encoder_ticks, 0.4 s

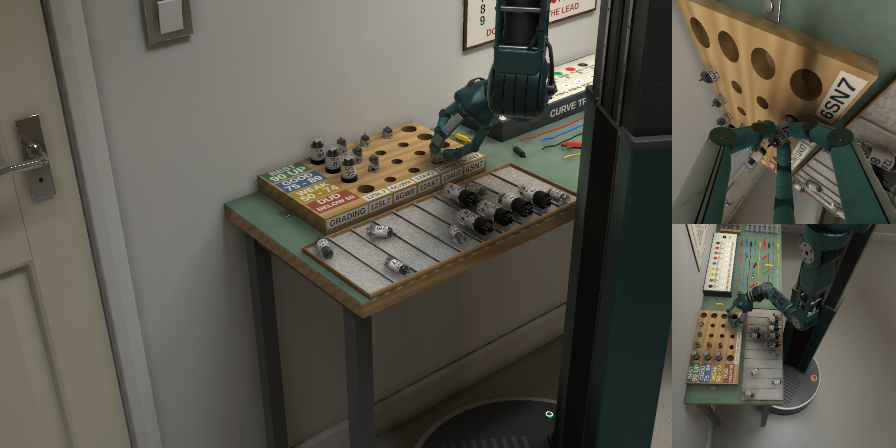R joints 112 -10 88 69 -61 126, 149 -304 69, 60 -12 -79, -21 93 -31, 21, tips 0 -21 153, 14 8 151, -17 10 152. Torso joints 824. Base. Camera 450 1356 859, -4 -87 -49, -100 8 -4
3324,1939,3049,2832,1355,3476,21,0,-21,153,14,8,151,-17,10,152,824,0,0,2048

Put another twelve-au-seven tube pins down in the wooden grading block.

3319,1942,3034,2839,1364,3464,6,0,-17,151,15,9,151,-13,8,151,824,0,0,2048
